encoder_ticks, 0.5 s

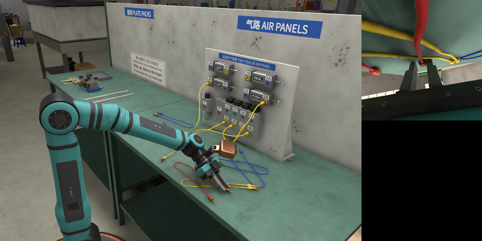R joints -8 -4 124 -64 54 103, 651 -81 866, 43 -67 -60, 84 54 0, 20. Base. Camera 214 -944 1597, 25 88 -41, 96 -28 0
1958,1998,3462,1320,2662,3218,20,0,0,2048

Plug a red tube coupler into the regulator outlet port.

1952,1991,3458,1328,2671,3209,0,0,0,2048
